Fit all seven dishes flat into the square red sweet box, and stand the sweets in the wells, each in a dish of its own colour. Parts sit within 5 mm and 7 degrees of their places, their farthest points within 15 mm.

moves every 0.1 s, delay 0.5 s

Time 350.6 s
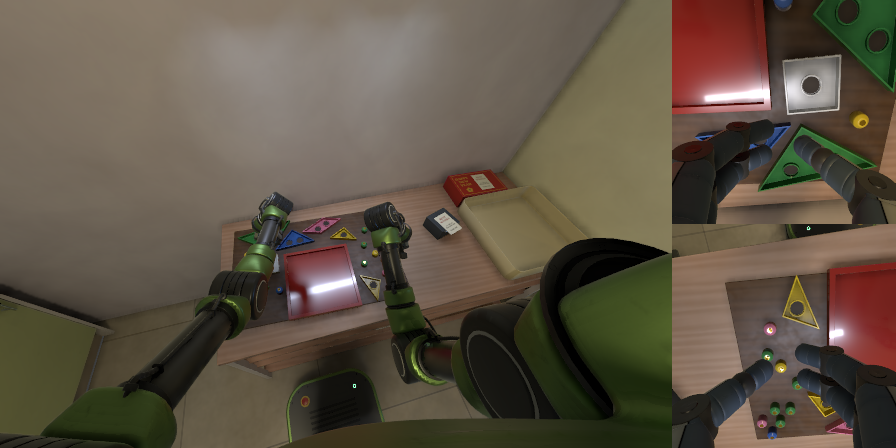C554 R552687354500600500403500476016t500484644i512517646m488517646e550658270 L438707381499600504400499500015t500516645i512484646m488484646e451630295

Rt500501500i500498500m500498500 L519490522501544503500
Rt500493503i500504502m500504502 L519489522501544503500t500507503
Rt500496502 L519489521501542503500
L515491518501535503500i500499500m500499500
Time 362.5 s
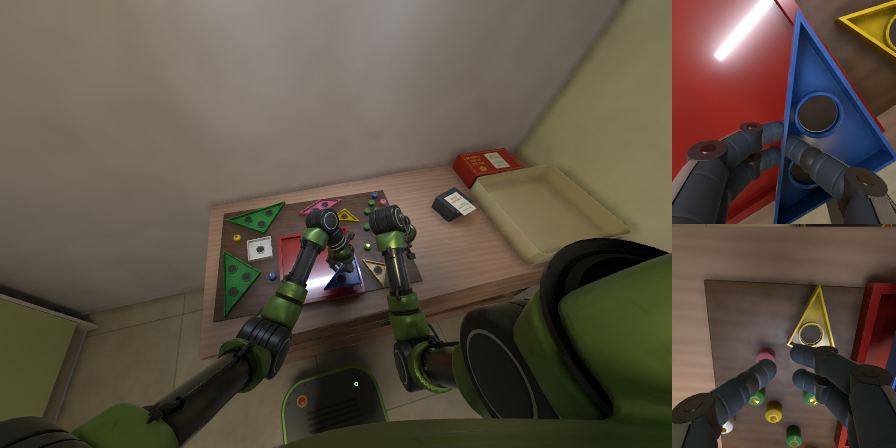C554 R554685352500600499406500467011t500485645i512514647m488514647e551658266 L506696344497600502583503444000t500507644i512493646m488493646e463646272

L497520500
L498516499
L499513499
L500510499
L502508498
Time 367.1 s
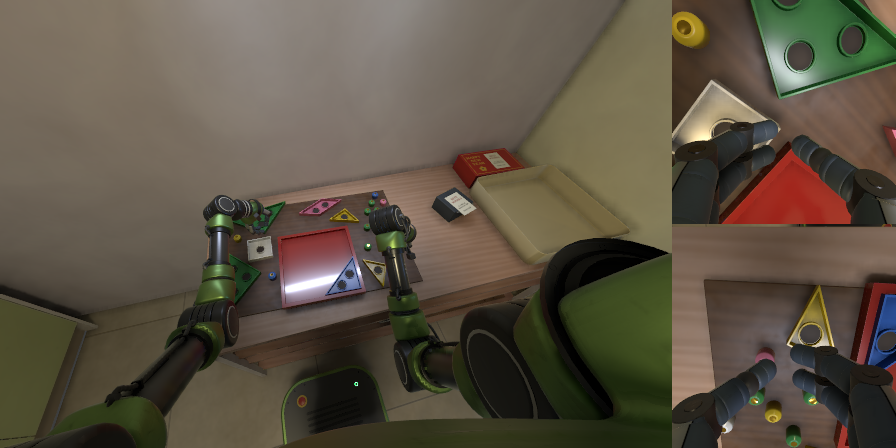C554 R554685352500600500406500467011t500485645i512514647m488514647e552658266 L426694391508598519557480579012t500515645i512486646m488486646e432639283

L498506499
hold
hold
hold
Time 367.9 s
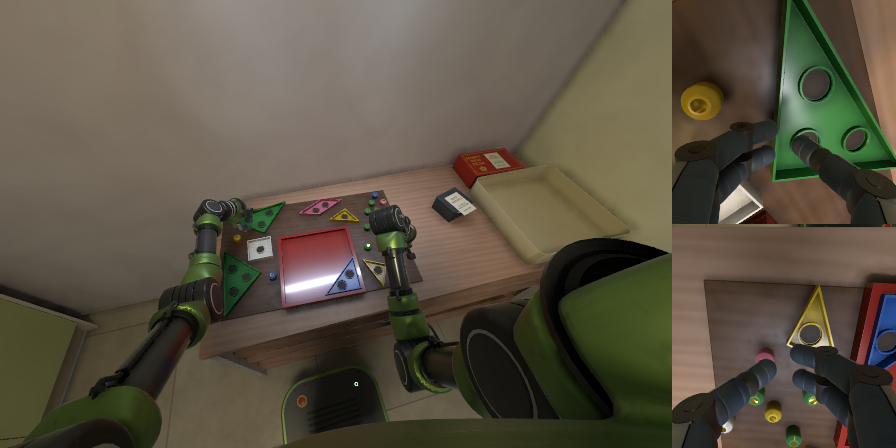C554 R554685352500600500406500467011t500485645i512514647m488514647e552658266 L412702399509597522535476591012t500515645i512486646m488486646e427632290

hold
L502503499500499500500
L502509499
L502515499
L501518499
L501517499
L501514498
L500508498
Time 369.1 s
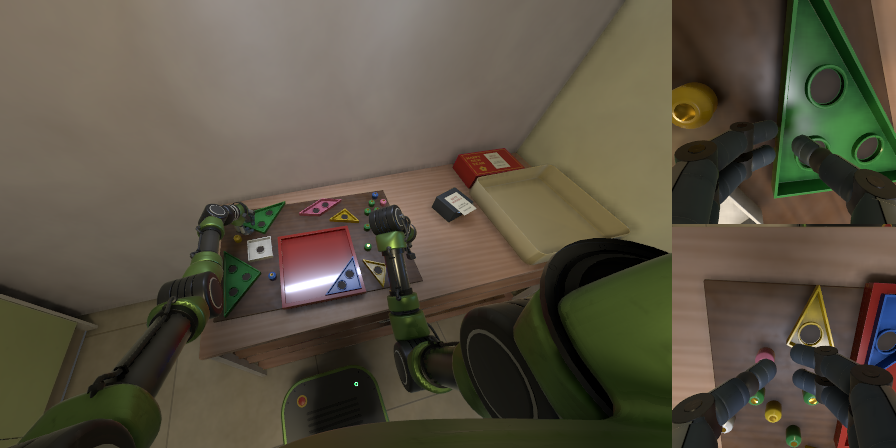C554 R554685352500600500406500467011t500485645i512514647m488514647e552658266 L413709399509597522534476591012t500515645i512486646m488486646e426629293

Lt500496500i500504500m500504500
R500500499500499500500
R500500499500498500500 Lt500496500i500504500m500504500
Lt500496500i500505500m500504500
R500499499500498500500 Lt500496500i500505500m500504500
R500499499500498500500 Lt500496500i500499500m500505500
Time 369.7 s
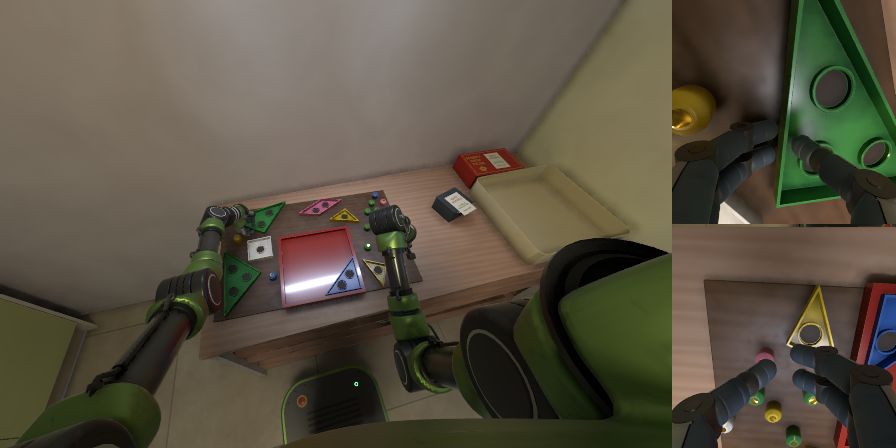C554 R554685352500600500406500467011t500485645i512514647m488514647e552658266 L412710399508597522534476591012t500515645i512486646m488486646e426628293

L501499499t500495498i500504498m500504498
R501499499501498500500 Lt500485492i500512494m500511494
R501499499501498500500 Lt500477485i500520490m500518490
R500500499500498500500 L501497499t500475484i500521489m500520489
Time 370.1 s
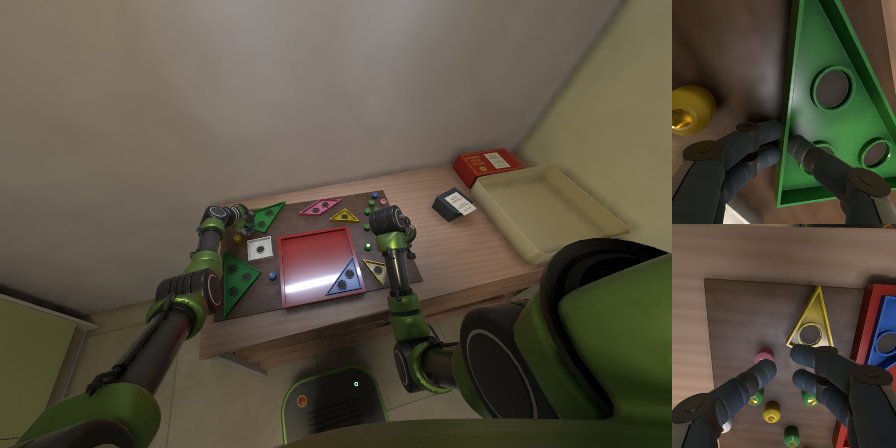C554 R554685352500600499406500465011t500485645i512514647m488514647e552658265 L412710399508597522534476591002t500510646i512491647m488491647e426628293

R495503495500497501500 L501489499m500520490
R489507490500495501500 L501478499t500477486
R481515482501491500500 L500461498
R474522476501488500500 L503447496
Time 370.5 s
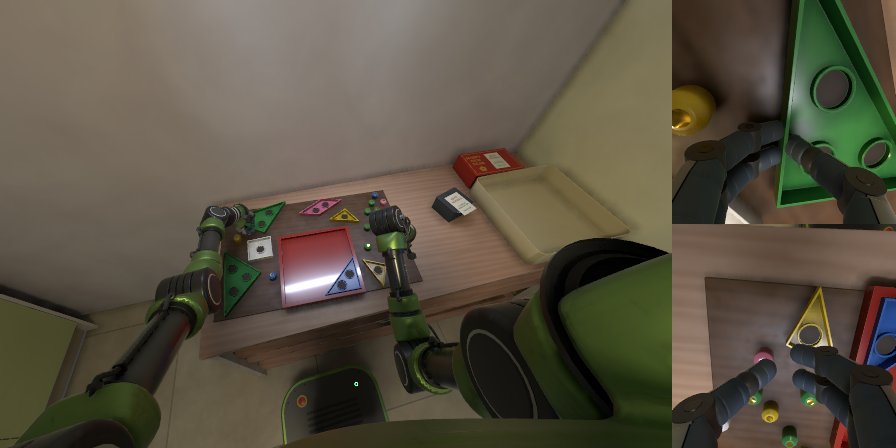C554 R554685352500600500407500463011t500485645i512514647m488514647e552658265 L412711399508597522534476591000t500507644i512492646m488492646e426628294

R472531474501487500500 L515445490500502500500
R474536476500489501500 L531453482499503501500
R481535483500493501500 L547470474499505501500
R490529490 L558484470498506501500
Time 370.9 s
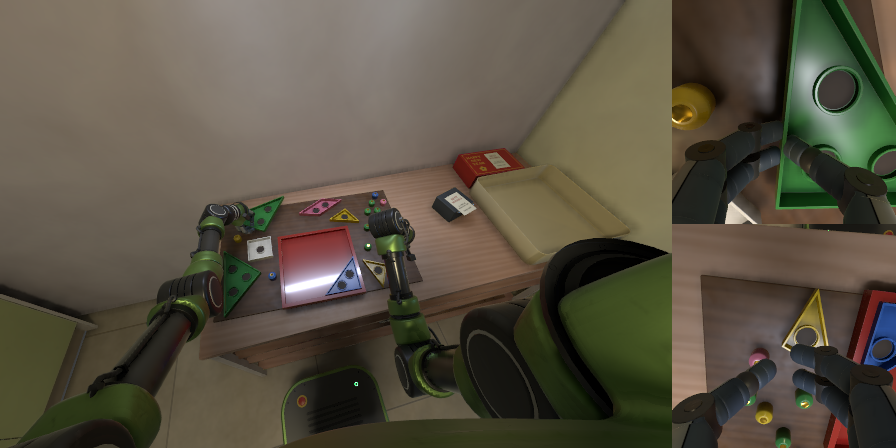C554 R552686350500600500409500460011t500485645i512514647m488514647e552659263 L413707399508597522534476591000t500507644i512492646m488492646e426629292

R496518496 L562495467498506501500
R499509498500500500500 L564500466498507501500
L564502465498507500500
L564502466498507500500
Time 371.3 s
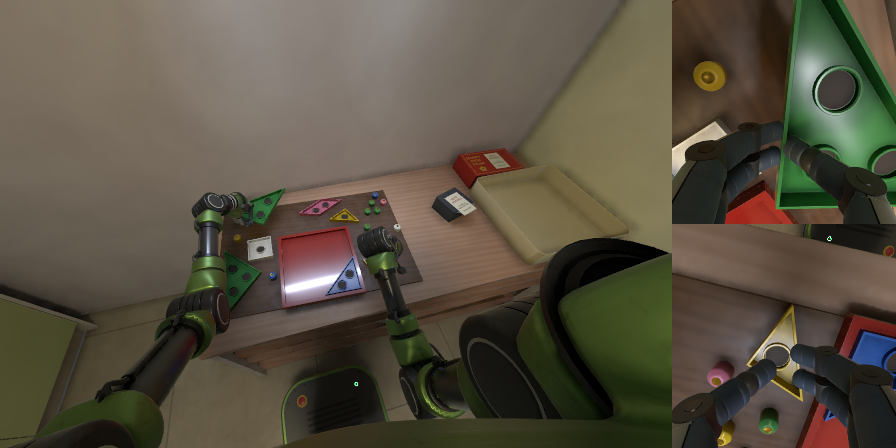C554 R544696343500600500414500448011t500485645i512514647m488514647e554659254 L418692396508597522536477590000t500507644i512492646m488492646e430636286

L564502466498507500500
L564502466498507501500
L563502466499506500500
L560502468499506500500
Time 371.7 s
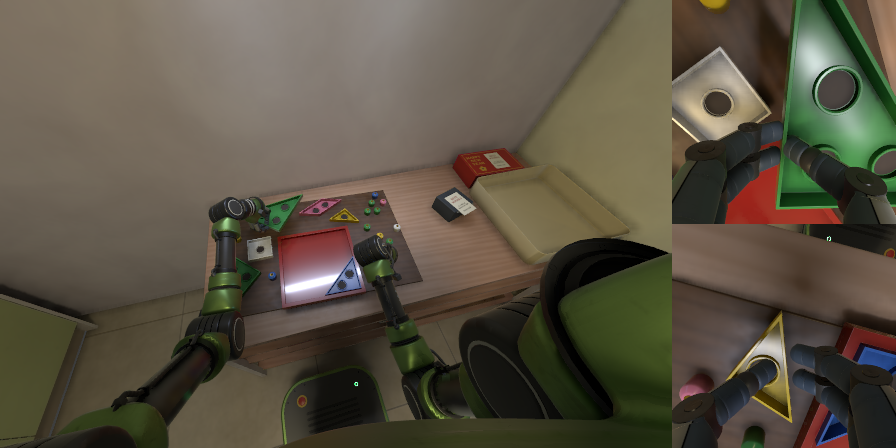C554 R542702342500600500415500447011t500485645i512514647m488514647e555659251 L437690386508598519542479588000t500507644i512492646m488492646e438645276

L550502473499505500500
L538501480499504500500
L522501487
Lt500478487i500521489m500521489
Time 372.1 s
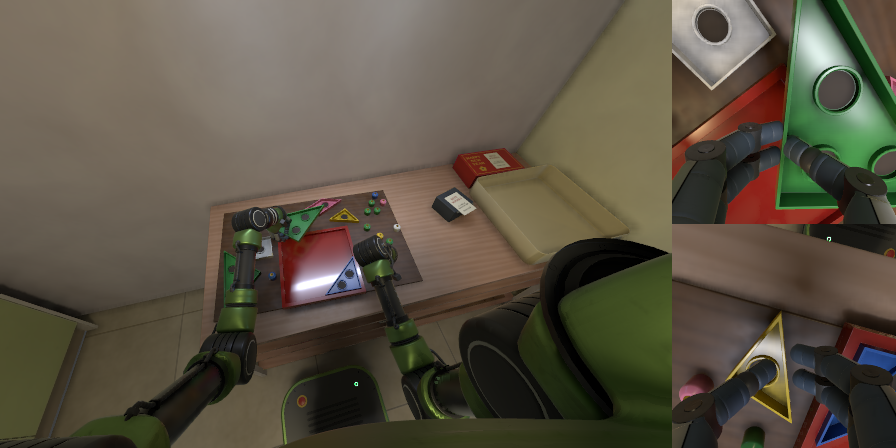C554 R542702342500600500415500447011t500485645i512514647m488514647e555659251 L459691375509598516550482585000t500507644i512492646m488492646e446651265

L503499497
hold
hold
R500505499 L500505499499501501500
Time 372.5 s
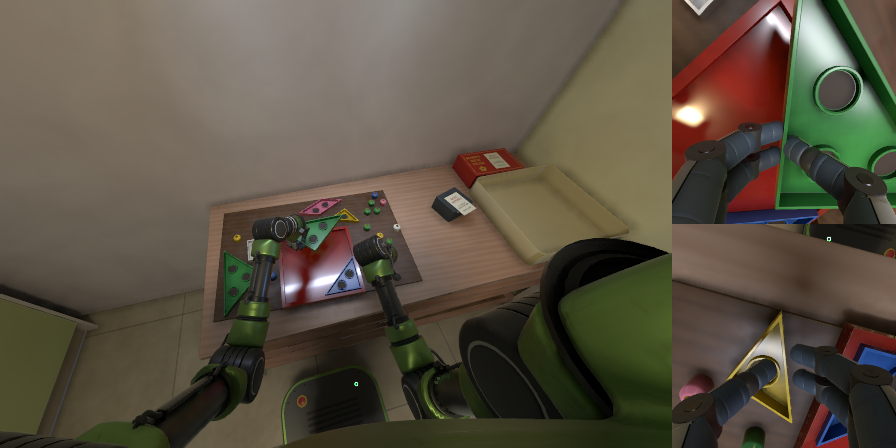C554 R542702342500600500415500447011t500485645i512514647m488514647e555659252 L473692368509598515554483583000t500507644i512492646m488492646e450653260

R500510499 L500512499497501502500
R500516500 L499518498496501503500
R500517500 L499519499496500503500
R500516500 L499519499496500503500
R500513499 L499519499496500503500
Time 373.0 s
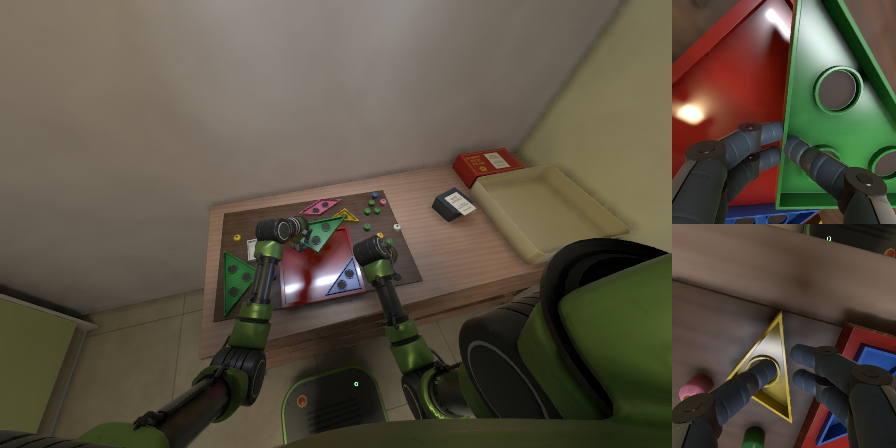C554 R542702342500600500415500447011t500485645i512514647m488514647e555659251 L474692367509599514554483582000t500507644i512492646m488492646e450653260

R500508499 L499519498
L500519498
L500518498
L500517499
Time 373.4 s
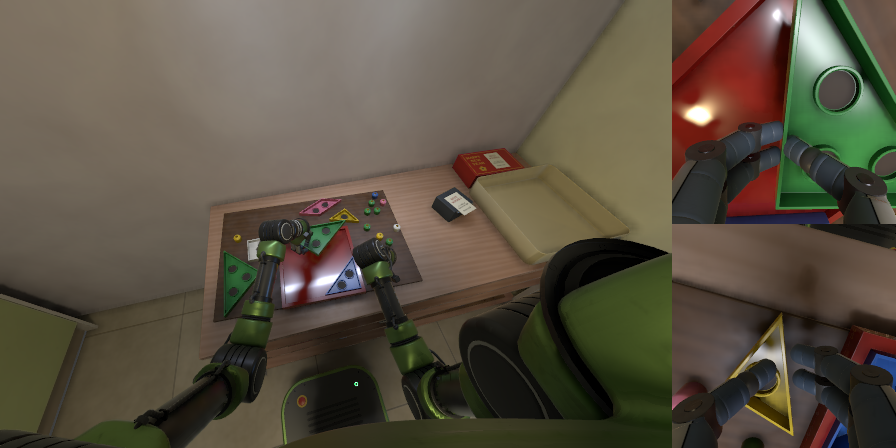C554 R542708342500600500415500447011t500485645i512514647m488514647e555659251 L474698367506599510555489583000t500507644i512492646m488492646e451652261

L499513499
L499510500
L499506500
hold
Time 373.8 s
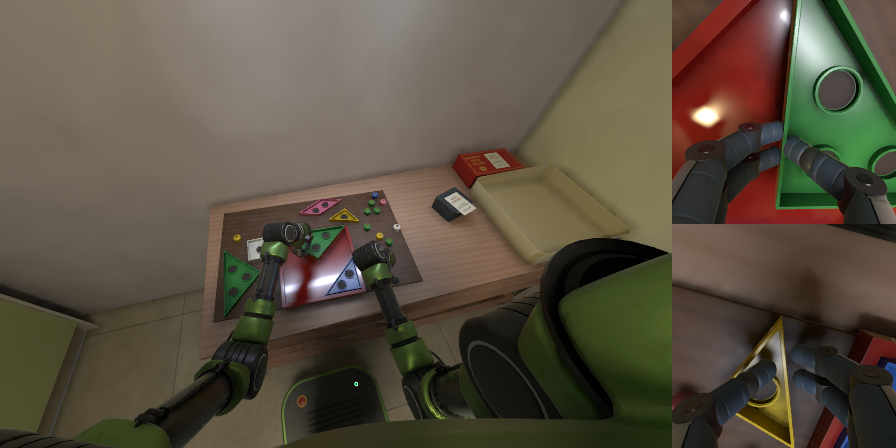C554 R542710342500600500415500447011t500485645i512514647m488514647e555659251 L474703367504600507555492583000t500507644i512492646m488492646e451652262

L500501500
hold
hold
hold
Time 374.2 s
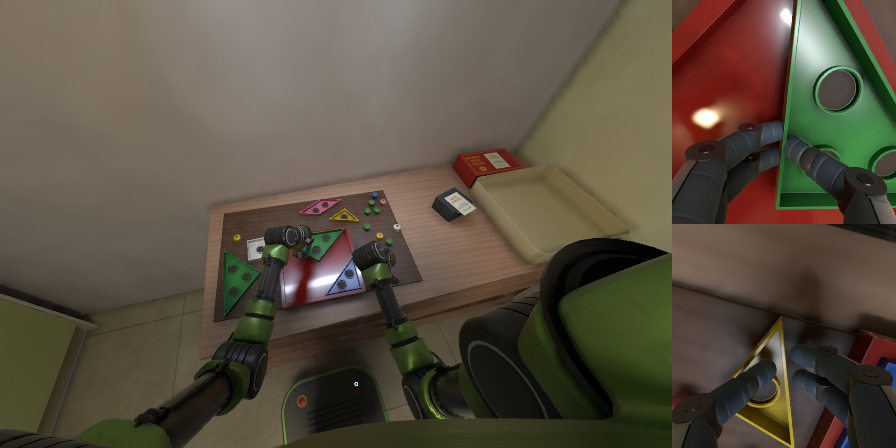C554 R542710342500600500415500447011t500485645i512514647m488514647e555659251 L473708367504600507555492583000t500507644i512492646m488492646e451652262

R499500499t500505500i500495500m500495500 Lt500489494i500511495m500511495
Lt500499500i500501500m500501500
Rt500505500i500495500m500495500 Lt500501500i500499500m500499500
Rt500505500i500495500m500495500 Lt500502500i500497500m500497500
Rt500505500i500495500m500495500 Lt500503500i500497500m500497500
Rt500505498i500496499m500496499
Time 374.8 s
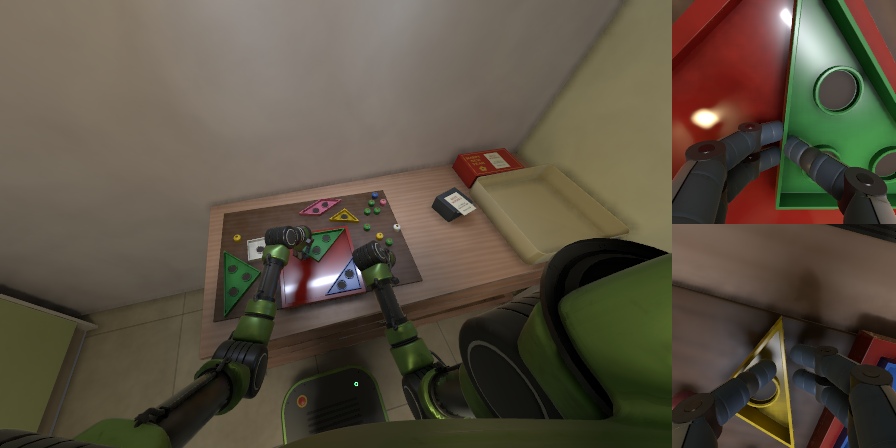C554 R542710342500600500415500447011t500485645i512514647m488514647e555659251 L473709367504600507555492583000t500507644i512492646m488492646e451652263

Rt500514492i500489494m500489494 L499500499t500501500i500498500m500498500
Rt500523485i500482489m500482489 Lt500502500i500498500m500498500
R500494499t500526483i500480488m500480488 L500495499t500503500i500498500m500498500
R500484499t500525485i500480489m500479489 L500486499
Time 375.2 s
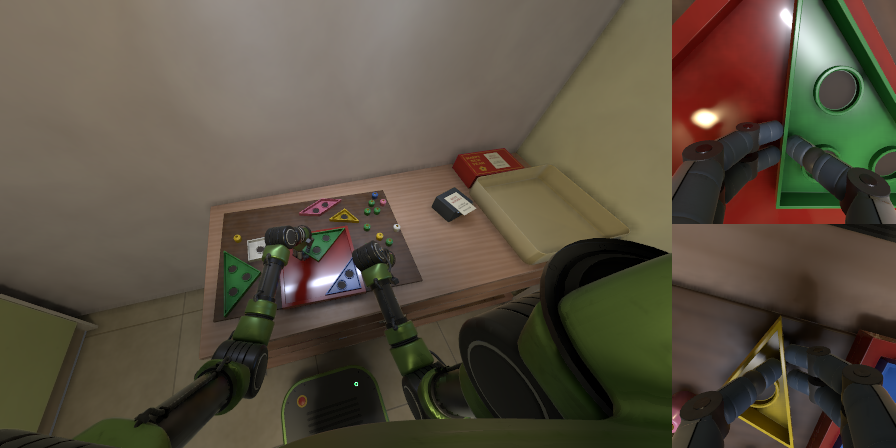C554 R542710342500600500415500447000t500491646i512508647m488508647e555659251 L473709367504600507555492583003t500510644i512490646m488490646e451652263

R500468499 L496472499500501500500t500502501
R500450499t500523486 L490458500500504501500i500499500
R497443501500507499500 L476456501499509501500
R492448504500519499500 L458465502499515502500t500501500
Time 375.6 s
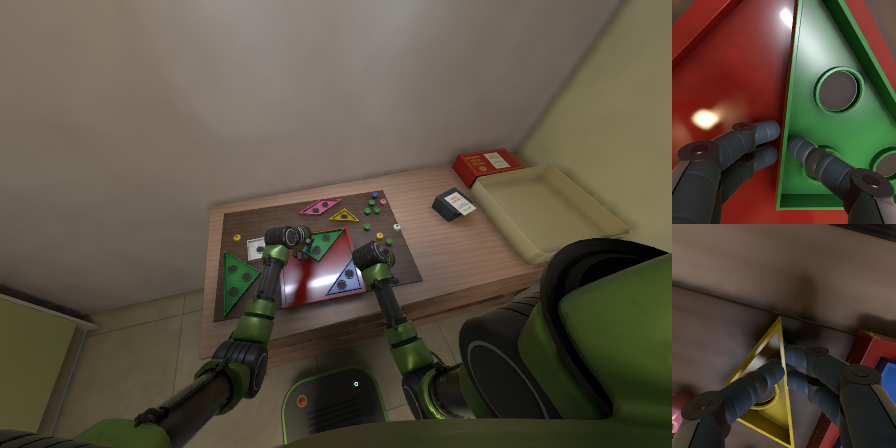C554 R542710342500600500415500447000t500493644i512507646m488507646e555659251 L473709367504600507555492583008t500512644i512487646m488487646e451652263

R486463513502530500500 L442479503498520502500
R480478527507534502500 L433490505498524503500
R476489542513535504500 L429496505498526502500
R473495554518533507500 L428498505499526502500
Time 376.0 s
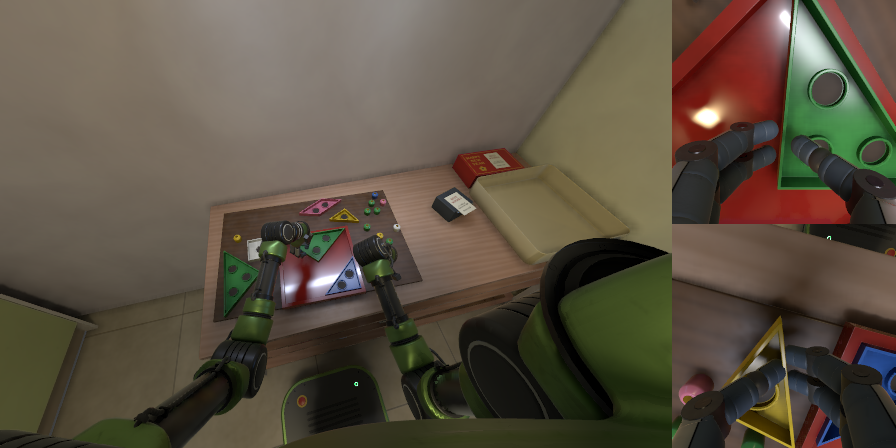C554 R541697342500600501415500448000t500493644i512507646m488507646e554659253 L471698367504600507558492581011t500515645i512486646m488487646e450652263

R471498560520533510500 L428499504499526502500
R470499561521533514500 L429501504498526502500
R469499557520534517500 L431506504498525502500
R470499551518534520500 L435513504498524502500
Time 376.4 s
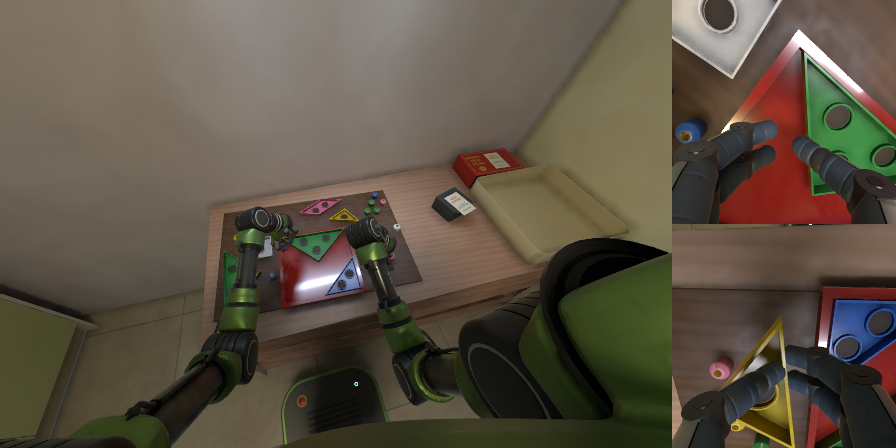C554 R537688347500600504403501474000t500493644i512507646m488507646e551659262 L455693369503600504573495568012t500515645i512486646m488487646e446650267

R471499544515535523500 L447519502498520502500
R473499538513535524500 L464522501499513501500
R475499531510535525500 L481519499499507501500
R477499526507536525500 L493512499
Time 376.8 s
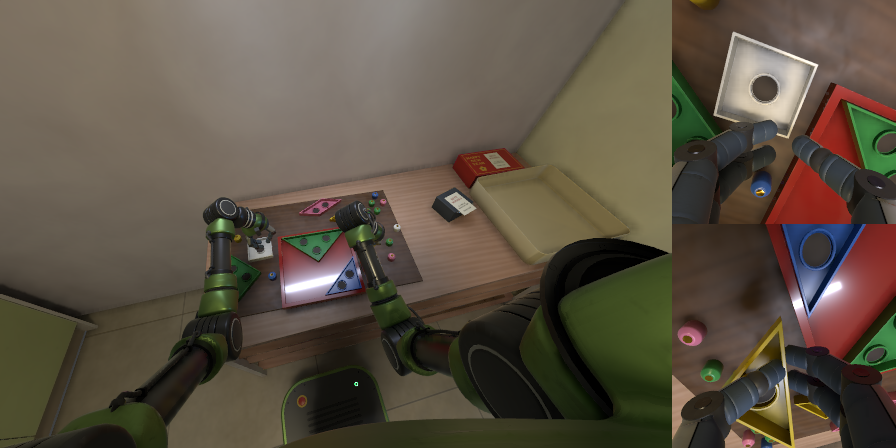C554 R528688366494596526401492509000t500493644i512507646m488507646e546656275 L432694370502600502589498545012t500515645i512486646m488487646e437645275

R479499520504536525500 L498505499
R481498516501537525500
R482499511499537524500
R484499507496538523500
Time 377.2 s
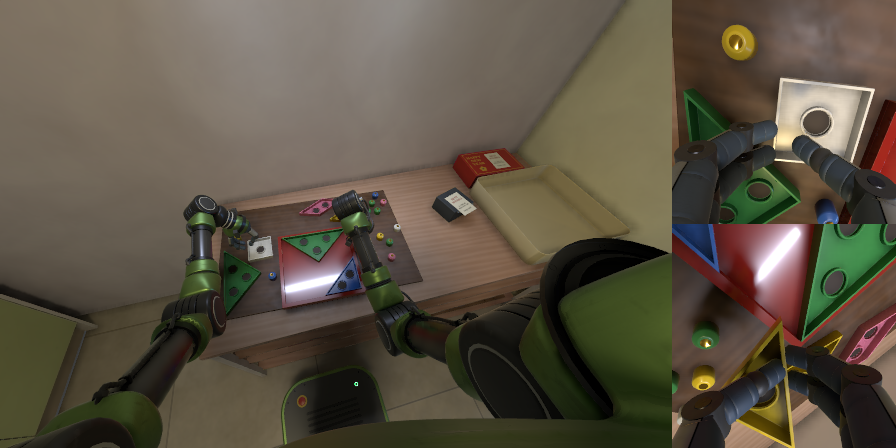C554 R519688381486588545416465541000t500493644i512507646m488507646e543654283 L416700371501600500597499526012t500515645i512486646m488487646e428637284

R485500502493538522500
R487501497490538521500
R488500493488537520500
R490500489485537518500
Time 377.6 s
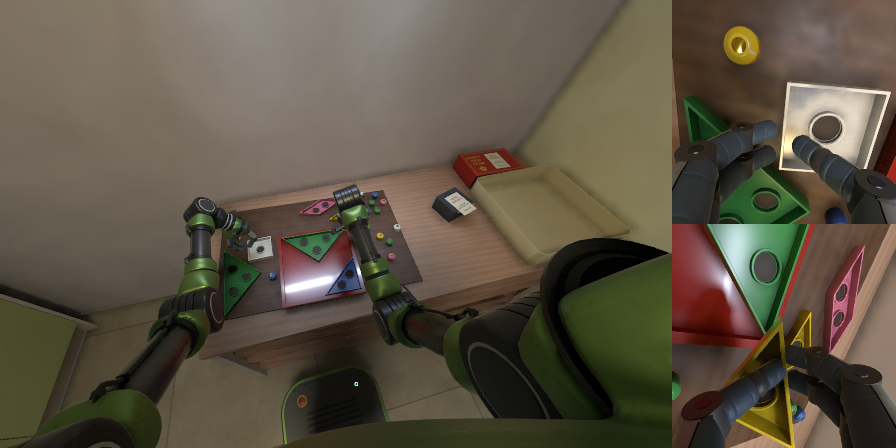C554 R512688388483581555449445566000t500493644i512507646m488507646e541652289 L415702371500600500597500525012t500515645i512486646m488487646e426635285

R491500486483537517500
R493500482481537515500
R494500478479537512500
R496499473478537510500
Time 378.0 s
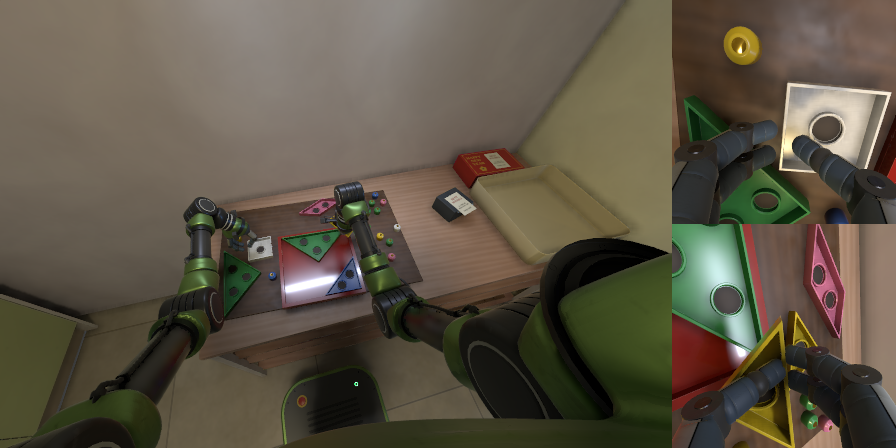C554 R506688389488583555500444583000t500493644i512507646m488507646e541650292 L415702371500600500597500525012t500515645i512486646m488487646e426635285

R498498469476537507500
R500498465476537504500
R502498463476537500500
R503499462477537497500
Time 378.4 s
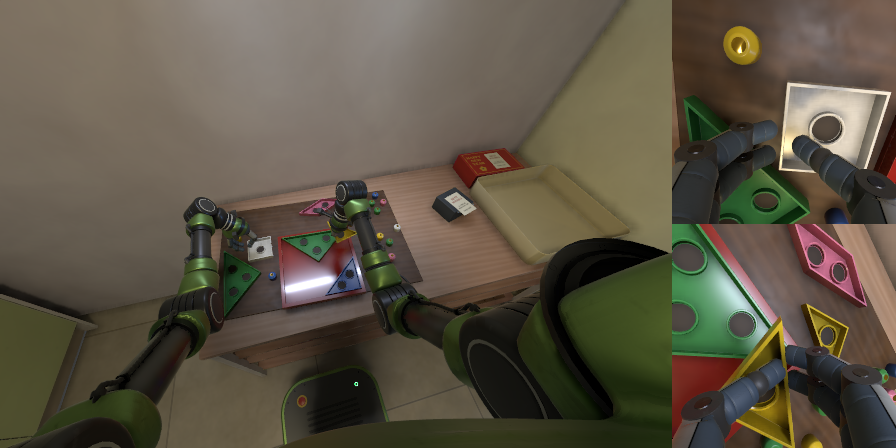C554 R504688384493590542542464583000t500493644i512507646m488507646e541649294 L415702371500600500597500525012t500515645i512486646m488487646e426635285

R500504469482537496500
R494512483489539497500
R491520495496535499500t500522487i500479489m500478488
R492525500499525500500
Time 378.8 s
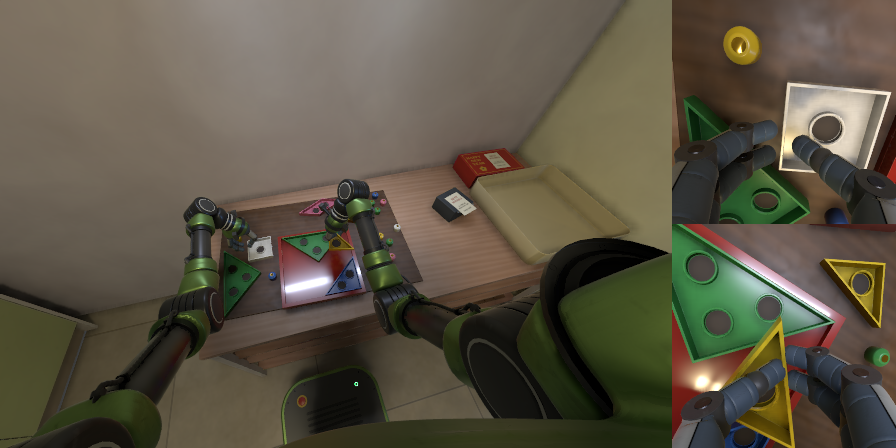C554 R503688375499597523571485569000t500493644i512507646m488507646e542649294 L415702371500600500597500525012t500515645i512486646m488487646e426635285

R496523501501514500500
R498515500501506500500
hold
hold
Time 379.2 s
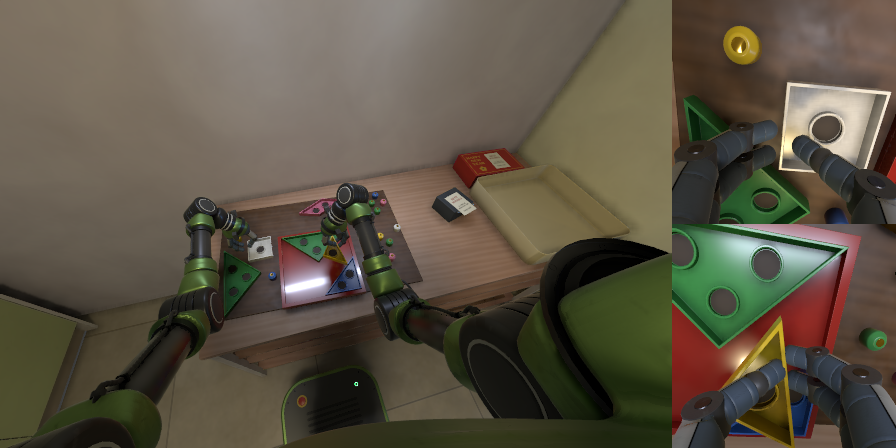C554 R503690366507600503593492537000t500493644i512507646m488507646e542651291 L415702371500600500597500525012t500515645i512486646m488487646e426635285

hold
hold
hold
hold
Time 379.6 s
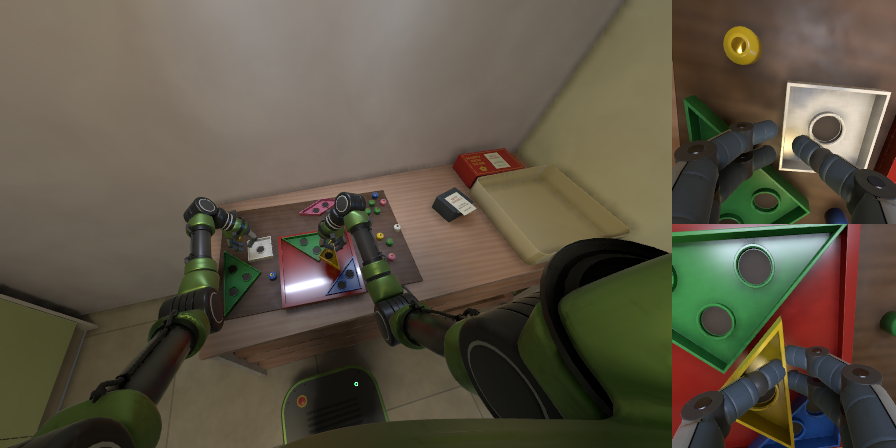C554 R501697366508600501598492520000t500493644i512507646m488507646e542652288 L415702371500600500597500525012t500515645i512486646m488487646e426635285

R501499500
R502499500
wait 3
R500503498 L501504498501500500500
R499507498500501499500 L501510498
R499510497500501498500 L501516498
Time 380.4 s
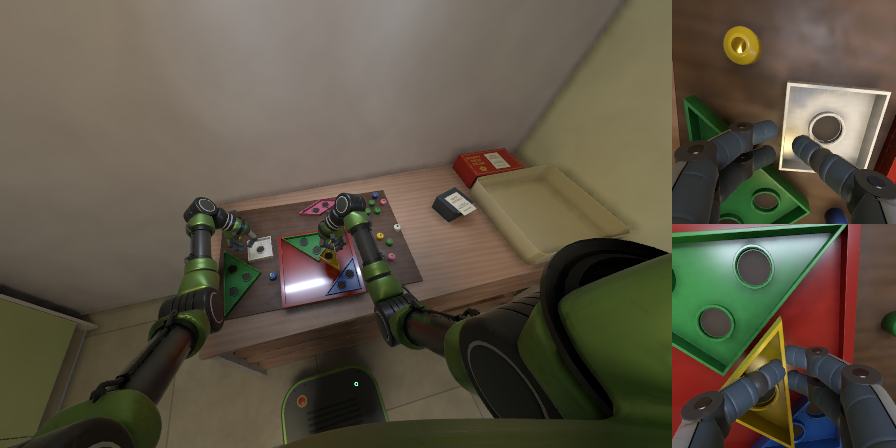C554 R501697367508600502598492520000t500493644i512507646m488507646e542652288 L415702371500600500597500525012t500515645i512486646m488487646e426635285

R499511497 L501517499
R500513498500500498500 L500515499
R500515499 L501513499
R500516499
R500515499
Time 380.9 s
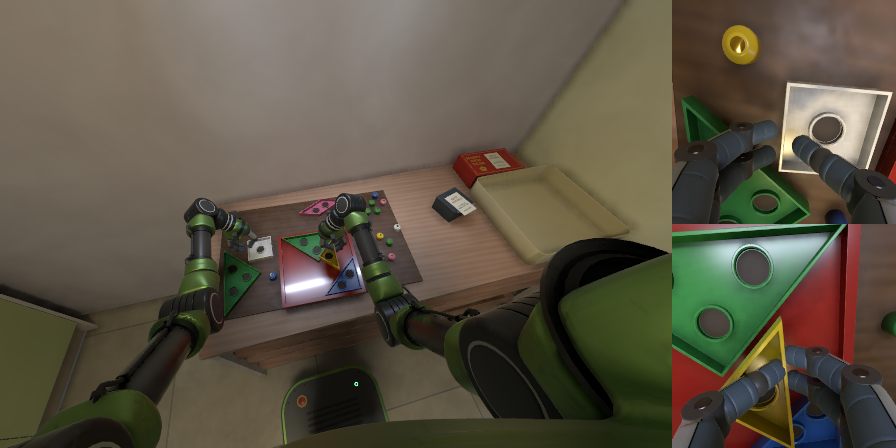C554 R501698367508600502598492520000t500493644i512507646m488507646e542652288 L415703371500600500597500525012t500515645i512486646m488487646e426636285

R500512500
R500509500
R500506501
hold
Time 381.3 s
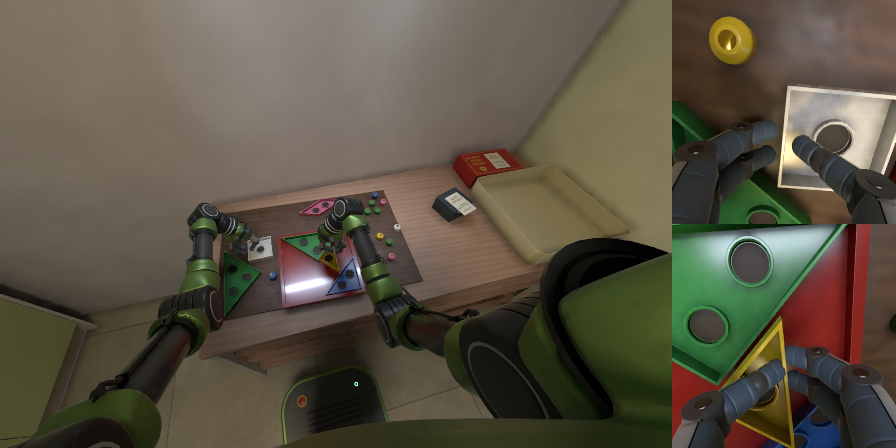C554 R501702366510599502598490519000t500493644i512507646m488507646e542652287 L415709371500600500597500525012t500515645i512486646m488487646e426635286

R501502500
hold
hold
hold
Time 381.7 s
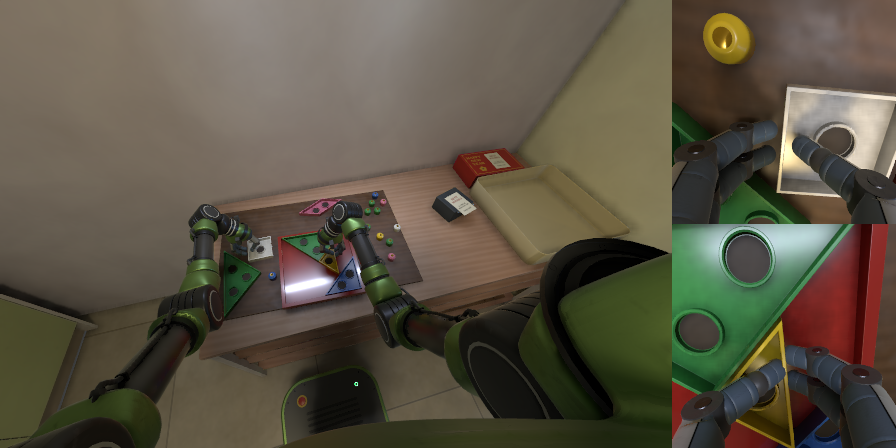C554 R501707366511599502597489519000t500493644i512507646m488507646e542652287 L415710371500600500597500525012t500515645i512486646m488487646e426635286

Rt500517491i500483492m500483491 Lt500496500i500503500m500503500
Rt500506498i500494498m500494498 Li500504500m500504500
Rt500499500i500501500m500501500 Lt500496500i500504500m500504500
Rt500498500i500502500m500502500 Lt500496500i500504500m500504500
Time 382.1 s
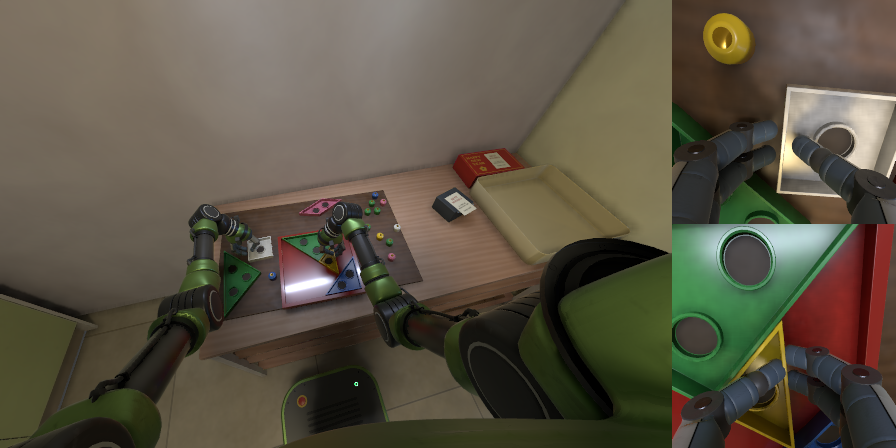C554 R501708367511599502598489519000t500493644i512507646m488507646e542652288 L415710371500600500597500525012t500515645i512486646m488487646e426635286

Rt500497500i500503500m500503500 Lt500496500i500504500m500504500
Rt500497500i500503500m500503500 L500499499t500496500i500504500m500504500
Lt500501500i500505500m500499500
Rt500498500i500502500m500502500 Lt500491496i500507497m500507497
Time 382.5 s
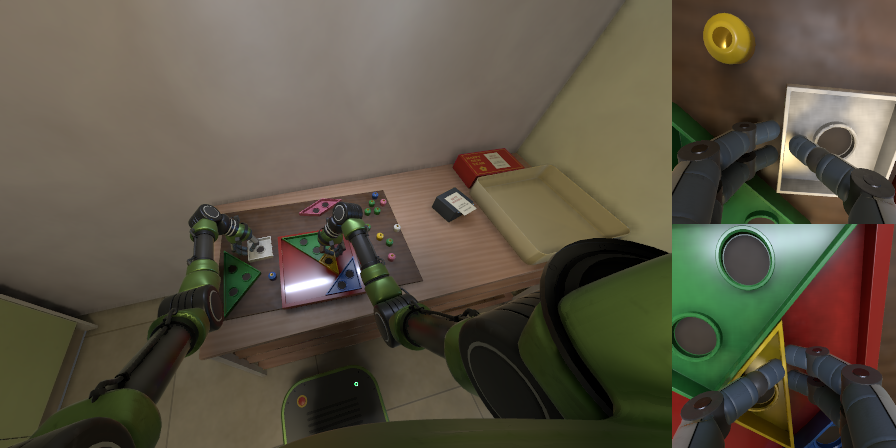C554 R501708367511599502598489519000t500492645i512508646m488508646e542652288 L415710371500600500597500525006t500512645i512489646m488489646e426635286

Rt500497500i500502500m500502500 Lt500481489i500514492m500515492
Rt500497501m500502500 Lt500473483i500520488m500521489
R500498499 L501497499i500519489
R500490499i500501500 L501489499t500476485i500519490
R500481500500501500500 L502478498t500476486
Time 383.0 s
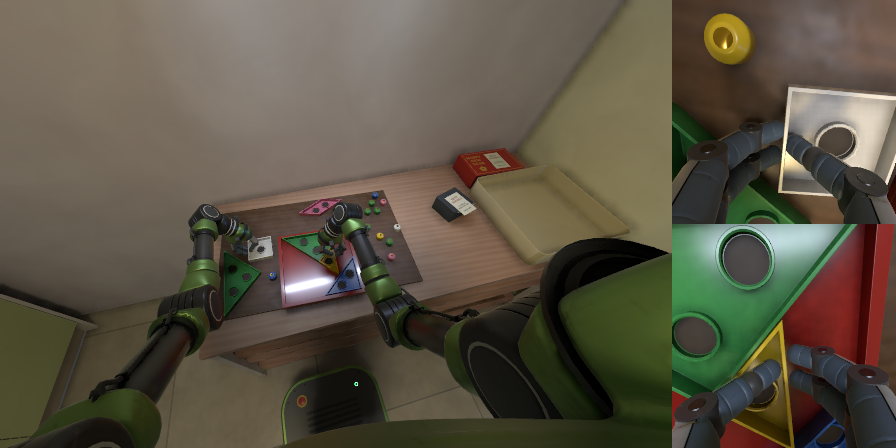C554 R501708367511599502598489519006t500488645i512512646m488512646e542652288 L415710371500600500597500525000t500510645i512493647m488492646e426635286

R499466506501504501500 L506462495500498500500
R498457514502508503500 L515452490500496500500
R496460531504516506500 L531457481500491500500
R493471547506525508500 L547472471500486499500
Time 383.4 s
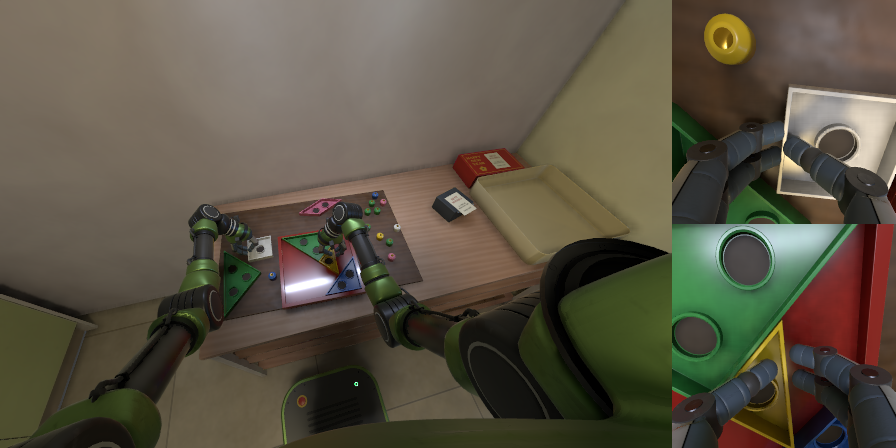C554 R501708367511599502598489519011t500486645i512513646m488514646e542652287 L415709371500600500597500525000t500507644i512493646m488493646e426635286

R491485559507531510500 L559487465500482499500
R490493566507535512500 L565496462500480499500
R490497568507536513500 L566500461500480499500
R490499568506536514500 L566502461500480499500
